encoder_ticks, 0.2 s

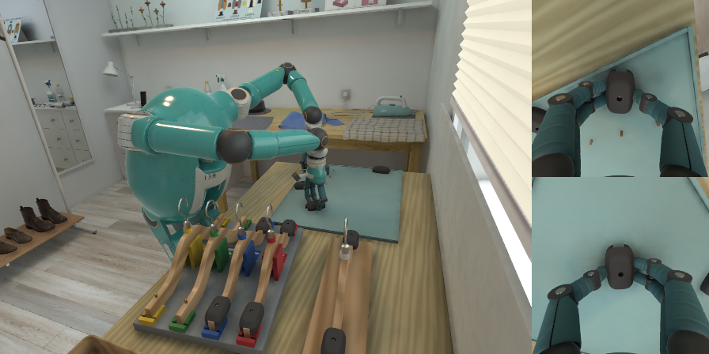R joints 109 18 -83 70 -87 79 112, 480 109 25, -4 4 -100, -80 60 6, 32, tips 0 -25 144, 12 24 146, -12 24 146. L joints 79 108 -81 131 -91 60 116, 336 381 25, 0 -3 -100, 28 96 -3, 32, tips 0 24 144, 12 -25 146, -12 -25 146. Torso joints 424. Base. Camera 917 -783 563, -53 75 -40, 83 56 -7
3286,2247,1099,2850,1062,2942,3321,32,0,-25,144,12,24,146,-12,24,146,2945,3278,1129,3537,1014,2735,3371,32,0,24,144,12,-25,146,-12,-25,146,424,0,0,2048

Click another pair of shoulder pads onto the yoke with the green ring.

3293,2254,1105,2860,1068,2949,3325,18,0,13,124,12,-6,133,-12,-7,133,2951,3285,1135,3541,1023,2743,3368,17,0,-12,125,12,5,134,-12,5,134,424,0,0,2048
